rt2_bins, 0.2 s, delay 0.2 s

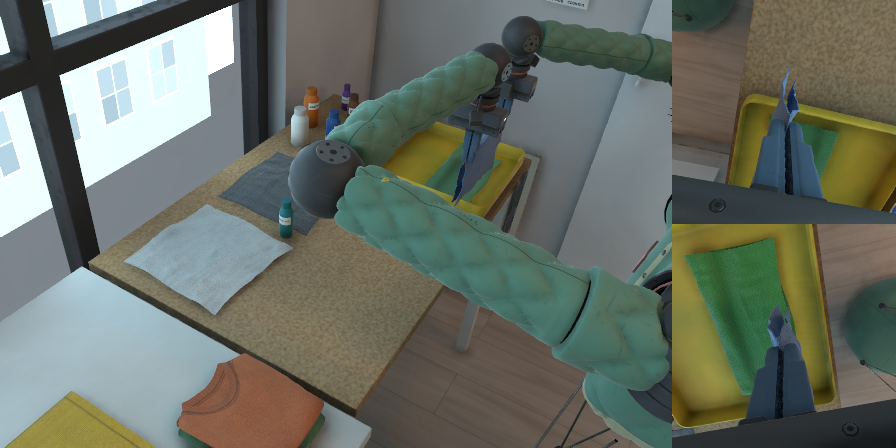R 548 -433 953, 0 1 -100, -100 -1 0, 2. L 547 -223 958, 0 0 -100, 100 1 0, 2. Base. Camera 225 941 1661, 38 -69 -62, -85 -52 6

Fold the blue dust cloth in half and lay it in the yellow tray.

0 124 106 127 128 128 128 254 125 107 128 128 128 128 254 128 128 128
